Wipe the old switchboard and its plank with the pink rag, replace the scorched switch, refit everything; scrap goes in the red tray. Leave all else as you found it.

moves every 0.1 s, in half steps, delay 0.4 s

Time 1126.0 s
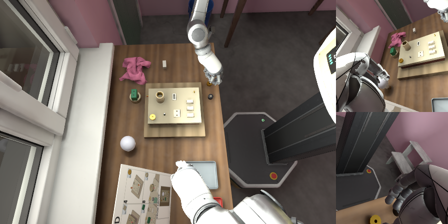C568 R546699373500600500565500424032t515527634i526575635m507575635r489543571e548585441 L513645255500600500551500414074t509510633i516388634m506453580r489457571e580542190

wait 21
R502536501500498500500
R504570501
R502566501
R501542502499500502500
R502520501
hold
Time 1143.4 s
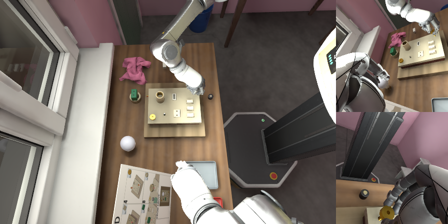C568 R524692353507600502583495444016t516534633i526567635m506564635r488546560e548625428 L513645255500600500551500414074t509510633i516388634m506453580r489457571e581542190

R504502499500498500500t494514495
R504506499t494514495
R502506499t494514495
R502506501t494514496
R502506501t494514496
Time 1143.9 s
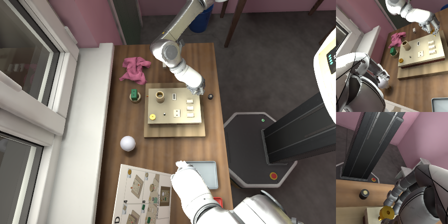C568 R524692353507600502583495444016t516534633i526567635m506564635r488546560e548625428 L513645255500600500551500414074t509510633i516388634m506453580r489457571e581542190

R502508501t494514496i498491497
R502508501t494514496
R502508501t494514496
R502506501t494514495
R502504501t494515495
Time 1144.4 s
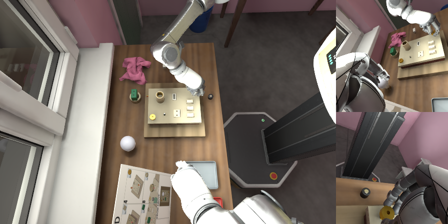C568 R525694353507600502583495445016t516534633i526567635m506564635r488546560e548626427 L513645255500600500551500414074t509510633i516388634m506453580r489457571e581542190

Rt494514496
Rt494514496i499490497
Rt494514496
Rt494514496
Rt494514496
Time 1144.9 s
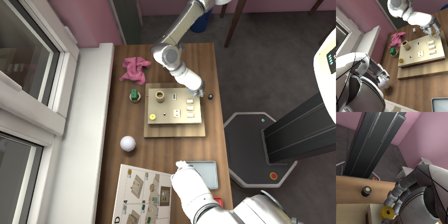C568 R525696353507600502583495445016t516534633i525568635m506564635r488546560e548627427 L513645255500600500551500414074t509510633i516388634m506453580r489457571e581542190

Rt494514496
Rt494513496
R503498503t494513495
Rt494514495
Rt494514495
Rt494513496
Rt494513496
Rt494513496
Rt494514496
Rt494514496
R502498501t494514496e489478499
Rt494514496e477452498
Rt494514496e469438494
Rt494514496e471436492
Rt494514495e471436487
Rt494514495e472438481
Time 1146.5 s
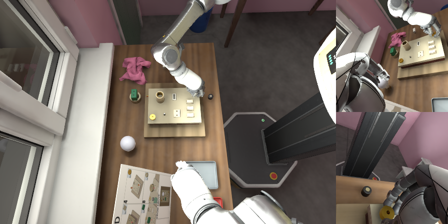C568 R525696353507600502583495445016t516534634i526567635m506564635r488546560e548626427 L513645255500600500551500414074t509510633i516388634m506453580r489457571e581542190

Rt494514495e475440480
Rt494514496e476442476
Rt494514496e477442471
Rt494514496e478444467
R503498503499512502500t494514496
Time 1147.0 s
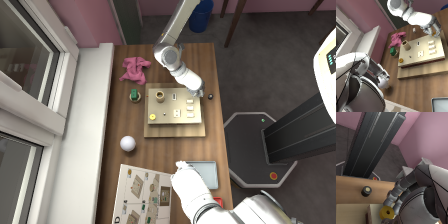C568 R525696353507600502583495445015t516534633i526567635m506564635r488546560e540608425 L513645255500600500551500414074t509510633i516388634m506453580r489457571e581542190

R503498503500526506500t494514496
R504498505500534506500t494514496
R504498505500536506500t494514495
R505498503500538506500t494514495
R505498503500540506500t494514495
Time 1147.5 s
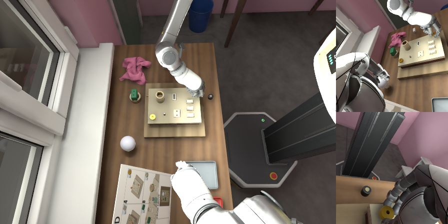C568 R525696353506600502581496442015t516534634i526567635m506564635r488546560e535594420 L513646255500600500551500414074t509510633i516388634m506453580r489457571e580542190

R503498503499562504500t494514496
R504498505499590502500t494515496
R504498505499606502500t494515495
R505498503498610501500t494515495
R504498501498610501500t494515495
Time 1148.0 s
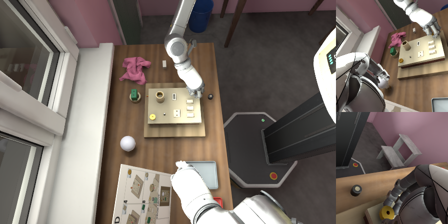C568 R525696353501600501557501418016t516534634i526567635m506564635r488546560e540592429 L513645255500600500551500414074t509510633i516388634m506453580r489457571e581542190

R504498501499612502500t494515495e489476484
R504496499499612502500t494515495e494520493
R506498500501610502500t494517495i498492497m501498499e509570510
R507498502502610501500t494517494
R508498500502610501500t494517495
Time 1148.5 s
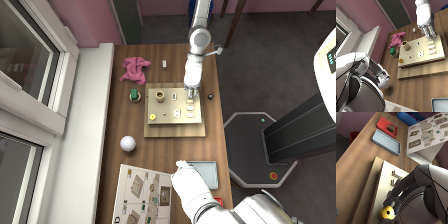C568 R525696354501600501467501406016t516533634i526567635m506564635r488546560e545585438 L513645255500600500551500414074t509510633i516388634m506453580r489457571e580542190

R505500496503610503500t494515495e475584443
R505498496503608503500t494513496i498492497m500498499e474578433
R505498496503574503500t498506499i499497499m500499500
R505498494502532501500t500500499i500501500m500501500
R503498495501510502500t500499500
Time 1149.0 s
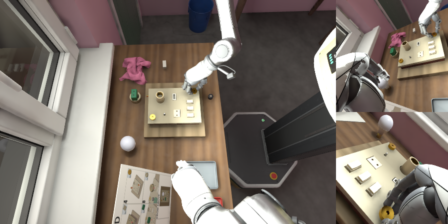C568 R525696355502600499402501480016t516533634i526567635m508564635r488546560e544599436 L513645255500600500551500414074t509510633i516388634m506453580r489457571e580542190

R503496495501500502500
R503494495500464500500t500499500i500501500m500501500e500472515
R501496498500420500500t500498500i500502500m500502500
R502498501498396501500t499494500i500506500m500507499r500499502e525430564
R503498503498390499500m500509499r500499506
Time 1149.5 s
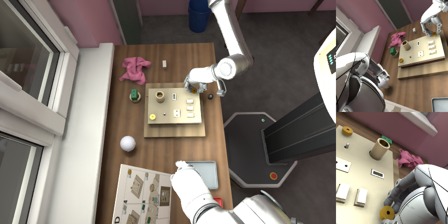C568 R526696355500600500406500535019t516532634i526569635m508566635r488546560e541611426 L513645255500600500551500414074t509510633i516388634m506453580r489457571e580542190

R501496504498388499500e527430550
R499496504498388499500m499503500r501499506
R499498502498388499500m499500501r501499505
R501498502497388497500r501499505
R499496502499390496500r500499503
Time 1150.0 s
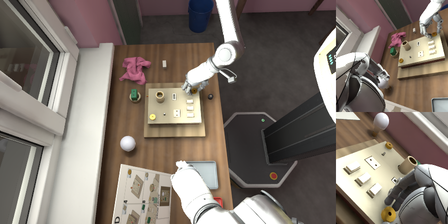C568 R526696354500600501406500467030t515527634i526574635m508573635r488545562e545598436 L513645255500600500551500414074t509510633i516388634m506453580r489457571e580542190

R499498502499390496500
R498498501499390498500e465508452
R500500500499390498500m500499500
R500500500501390498500t500503500i500496500m500495500
R499498498501392498500t501507500i500493500m500492500
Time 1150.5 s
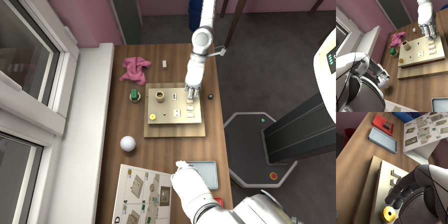C568 R526696354499600501481501402034t515526634i526575635m507576635r490544571e546586439 L513645255500600500551500414074t509510633i516388634m506453580r489457571e581542190

R499498498501426498500t502510501i500490500m500490500
R499498498501470498500t502510501i500496500m500495500
Rt500499500i499500500m500499499
R503500503502500499500t500503498i499498499m500497498
R502500501t500509496i498494498m500493497r500500497
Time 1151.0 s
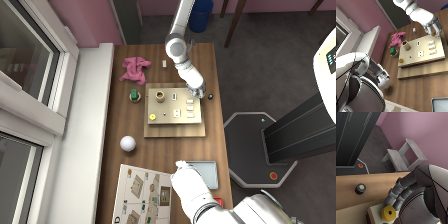C568 R525696354499600499575500433027t515528634i526572635m507572635r489543571e536587422 L513645255500600500551500414074t509510633i516388634m506453580r489457571e581542190

Rt500509497i499494498m500494498
Rt500510498i499494499m500493498r500500497
R502498501500504500500t500510498r500500497
R502498501500536500500t500510498i499494499r500500497
R501498504501580502500t500510497i499494498r500500497
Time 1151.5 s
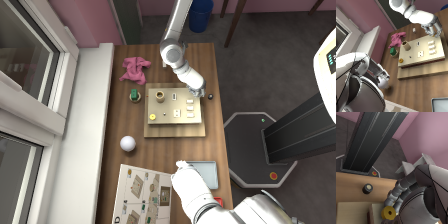C568 R525696354500600500583500444019t516533634i525568635m507568635r489543570e534588418 L513645255500600500551500414074t509510633i516388634m506453580r489457571e581542190

R501498504499604502500t500512496i499494498r500501497
R503500503499610502500t501514495i499493497m500493497r500501497
R503498503498610501500t501515495i499492498m500492497r500501497
R503498503498610501500t500515496
R502498501499610502500t500514496r500501498
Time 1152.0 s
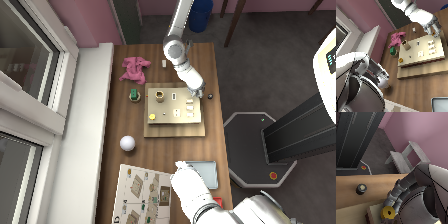C568 R525696354500600501563501422017t516533634i526567635m507567635r489543565e537587425 L513645255500600500551500414074t509510633i516388634m506453580r489457571e581542190

R504498501499610502500t500514496
R504498501499610502500t501515495r500502499
R504498501501610502500t501515495
R504498501502610501500t501515495e482562468
R504498499502610501500t501515495
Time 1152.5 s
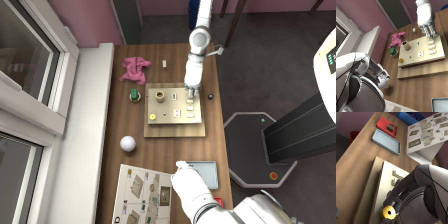C568 R525696354501600501466501406017t516533634i526566635m507566635r489545561e546586439 L513645255500600500551500414074t509510633i516388634m506453580r489457571e581542190

R504498499503610503500t501515495e471574437
R504498499503608503500t500513496i498494498m499495498e471572429
R504498499503574503500t500505499i499498499m500498499
R504498499502532501500t500499500i500501500m500501500
R504496499
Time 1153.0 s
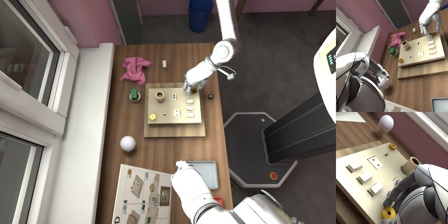C568 R525696354502600499402501480016t516533634i526566635m507566635r489547560e545600436 L513645255500600500551500414074t509510633i516388634m506453580r489457571e581542190

R504494499t500499500
R502494501500464500500t500499500i500501500m500501500e503470518
R501496502500420500500t500498500i500502500m500502500
R501498502500396500500t499494500i500507499m500507499r500499502e525432564
R503498503500388500500t499493500i499507500m500507499r500499505e525424557
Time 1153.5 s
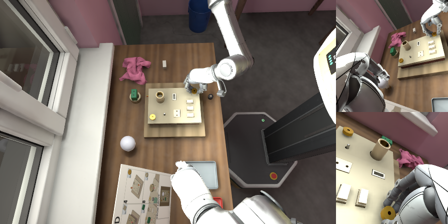C568 R526696354500600500406500535020t516532634i527568636m507568636r489547560e541611426 L513645255500600500551500414074t509510633i516388634m506453580r489457571e581542190

R502498506498388499500t499495500i499505500m500505500r500499506
R502498506498388499500t500499500r500499506e521436536
R501496504498388499500r500499505
R501496504499388496500r500498504
R499498504499390496500r500499503
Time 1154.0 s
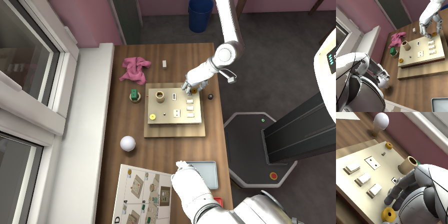C568 R526696354500600502406500466031t515527634i526574635m507574635r489546562e544597436 L513645255500600500551500414074t509510633i516388634m506453580r489457571e581542190

R499498502499388496500r500499502
R499500502499388496500
R500500500499390498500i500499500m500499500
R500500500501390498500t501503501i500495500m500495500
R499500498501392498500t501507501i500492500m500492500
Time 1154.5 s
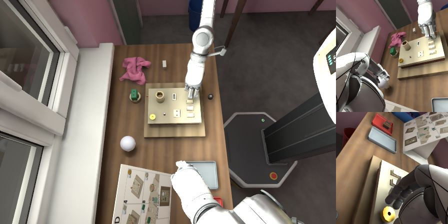C568 R525696354499600501481501402033t515526634i525576635m507576635r489544570e546586439 L513645255500600500551500414074t509510633i516388634m506453580r489457571e581543190

R499498498501426498500t502510500i500489500m500489500
R502498499501470498500t501506500i500494500m500494500
R503498503502494499500t501505500i500500499
Rt500505498i499495498m500497498
Rt501512496i499492497m500494497r500500497
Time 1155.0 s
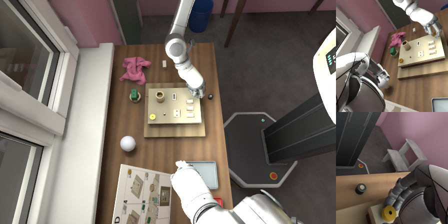C568 R525696354499600499574500433027t515528635i526571636m507571636r489543571e536587422 L513645255500600500551500414074t509510633i516388634m506453580r489457571e581543190

Rt502517494i498488497m499491496
Rt501517494r500500497
R501498502500502500500t501516495r500500497
R503498503500536500500t501516495r500500497
R503498503500580500500t501516495r500500497
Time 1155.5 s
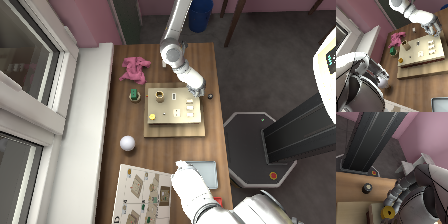C568 R525696354500600500583500444017t516534634i526568635m507567636r489543570e534587418 L513645255500600500551500414074t509510633i516388634m506453580r489457571e581543190

R504498505501604502500t501516495r500501497
R504498505499610502500t501517495r500501497
R503498503499610502500t501516495r500501497
R503498503499612502500t501516495r500501497
R505498503499610502500t501517495
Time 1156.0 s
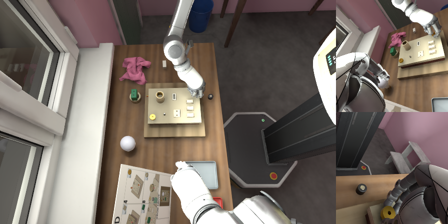C568 R525696354501600501563500423016t516534634i526567636m506565635r489543566e537587425 L513645255500600500551500414074t509510633i516388634m506453580r489457571e581543190

R504498501499610502500t501517495r500501499
R504498501499610502500t501517495r500502499
R504498501501610502500t501517494e495552489
R504498501501610502500t501517494e482560468
R504498499501610502500t500517494
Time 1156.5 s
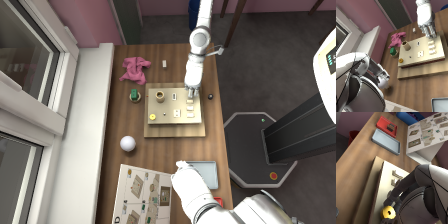C568 R525696354501600501466501406016t516534634i526567636m506565635r489545561e546586439 L513645255500600500551500414074t509510633i516388634m506453580r489457571e581543190

R504498499502610501500t500517495e471574437
R504498499502608501500t500515496i499492498m500495498e471570427
R506498498505574503500t500506498i500497499m500498499
R504498499505532503500t500500499i500501500m500501500
R504496499502510501500t500499500
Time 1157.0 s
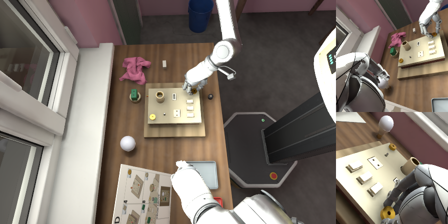C568 R525696354501600499402501480016t516534634i526567636m506565635r489547560e545600436 L513645255500600500551500414074t509510633i516388634m506453580r489457571e580542190

R504494499500500500500t500499500i499501500
R502494501500464500500t500499500m500501500e504472520
R501496502500420500500t500498500i500502500m500502500
R501498504500396500500t499495500i500506499m500507499r500499502e525430564
R503498503498388501500t499494500i500507499m500510499r500497506e527426559
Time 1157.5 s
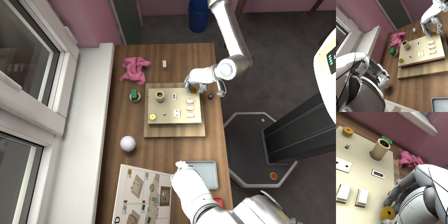C568 R526696354500600500406500535019t516532634i526569636m506566635r489547560e541611426 L513645255500600500551500414074t509510633i516388634m506453580r489457571e580542190

R501498504498388499500t499496500i500505500m501507500r500497507
R502498506499388498500i500501500m501503500r500498507e520440534
R501496504498388499500r500499505
R501496504497390497500m500499500r500500504
R499498504499390496500
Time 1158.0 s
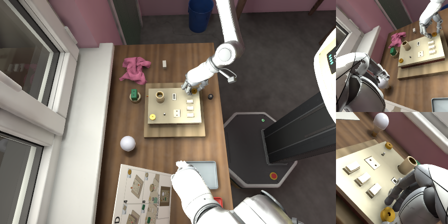C568 R526696354499600501406500466030t515528634i525574635m506573635r489546562e545597436 L513645255500600500551500414074t509510633i516388634m506453580r489457571e580542190

R499500502499388496500
R498498501499388498500
R498498501499390498500e458512435
R500500500501390498500t501504500i500496500m500496500
R500500500501392498500t501507500i500493500m500493500
